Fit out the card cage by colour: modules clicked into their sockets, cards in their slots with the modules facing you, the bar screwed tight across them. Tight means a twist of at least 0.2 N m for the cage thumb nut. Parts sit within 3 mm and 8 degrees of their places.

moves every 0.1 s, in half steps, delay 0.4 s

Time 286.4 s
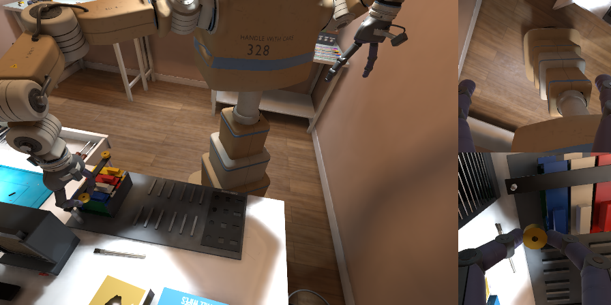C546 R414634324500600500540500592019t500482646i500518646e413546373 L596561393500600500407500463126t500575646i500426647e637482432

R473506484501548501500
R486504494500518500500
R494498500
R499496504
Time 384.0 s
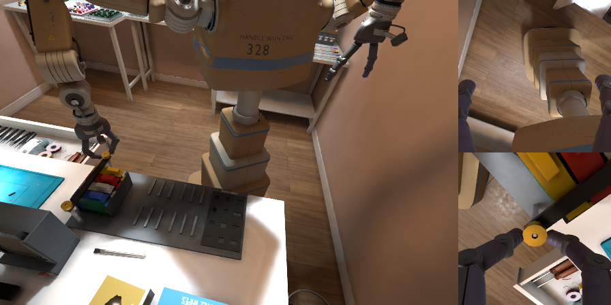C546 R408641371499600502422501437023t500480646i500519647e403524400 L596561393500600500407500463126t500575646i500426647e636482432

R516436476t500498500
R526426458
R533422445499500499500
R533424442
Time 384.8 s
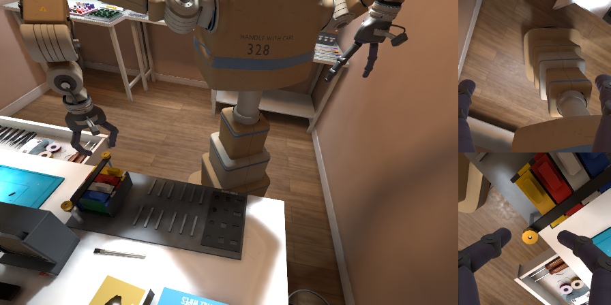C546 R413625362500600501422500437050t500466646i500533647e403520403 L596561393500600500407500463126t500575646i500426647e636482432

hold
hold
R501498501
hold
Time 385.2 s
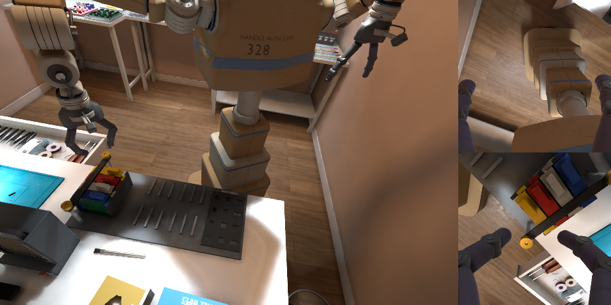C546 R418615354499600500422500437050t500466646i500533647e404520400 L596561393500600500407500463126t500575646i500426647e636482432

hold
hold
hold
hold
hold
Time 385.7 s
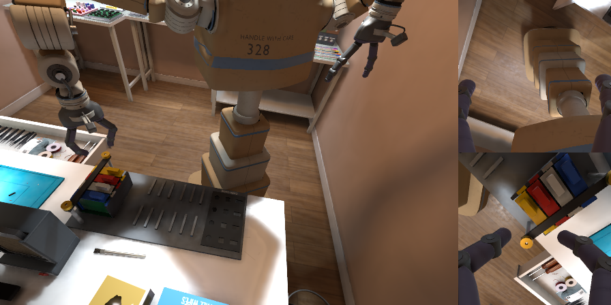C546 R418615354499600500422500437050t500466646i500533647e404520400 L596561394500600500407500463126t500575646i500426647e636482432

hold
hold
hold
hold
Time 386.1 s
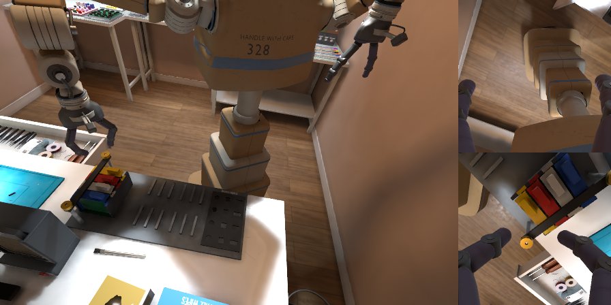C546 R418615354499600500422500437050t500466646i500533647e404520400 L596561394500600500407500463126t500575646i500426647e636482432

hold
hold
hold
hold
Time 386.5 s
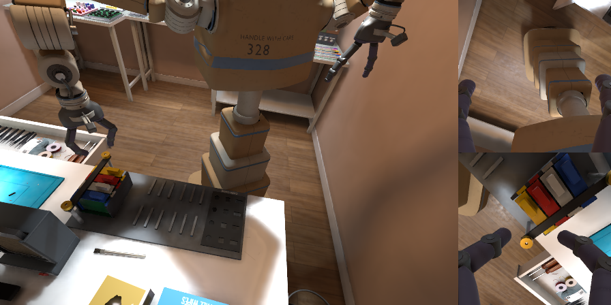C546 R418615354499600500422500437050t500466646i500533647e404520400 L596561394500600500407500463126t500575646i500426647e636482432

done
